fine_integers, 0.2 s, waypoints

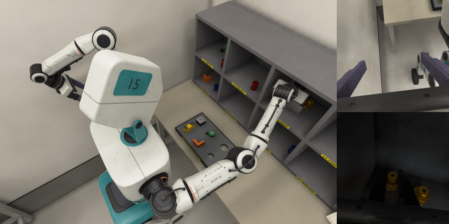R 846 -143 1121, 86 14 -49, 16 -99 0, 23. L -2 402 1101, 53 2 -85, 4 -100 0, 128. Camera -10 -433 1847, 29 55 -78, 85 -52 -5
84603,-14331,112053,-26386,-2117,-15378,2268,-186,40216,110099,-30094,-639,-8669,12800

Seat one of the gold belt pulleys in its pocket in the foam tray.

83287,-14640,114053,-25379,-2456,-16428,0,-192,40180,110115,-30092,-616,-8672,12800
